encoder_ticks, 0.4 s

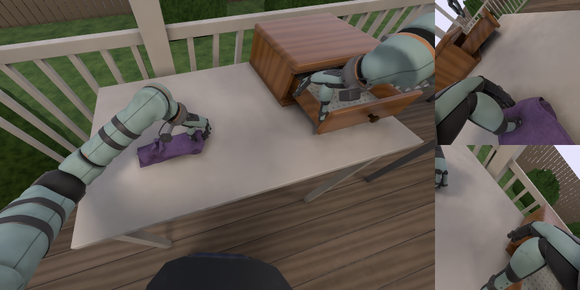R joints 104 86 -82 118 -116 62 -158, 544 -219 944, 0 0 -100, 92 40 0, 81, tips 12 -10 103, 18 88 104, 4 90 105. L joints 56 37 -31 101 92 -91 12, 540 77 797, 0 0 -100, -40 92 0, 17, tips 13 -22 104, 18 -53 105, 3 -52 106. Torso joints 148. Base. Head 2 41. Camera 207 2 1245, 56 3 -83, 4 -100 -1
3230,3027,1118,3389,732,2750,256,81,12,-10,103,18,88,104,4,90,105,2681,2472,1699,3194,3092,1014,2182,17,13,-22,104,18,-53,105,3,-52,106,148,0,0,2048,2072,2514

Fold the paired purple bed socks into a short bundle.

3232,3027,1119,3388,733,2752,254,81,12,-10,104,18,89,104,4,89,105,2665,2475,1712,3202,3094,1009,2175,4,13,-28,104,18,-44,105,3,-44,105,147,0,0,2048,2073,2514
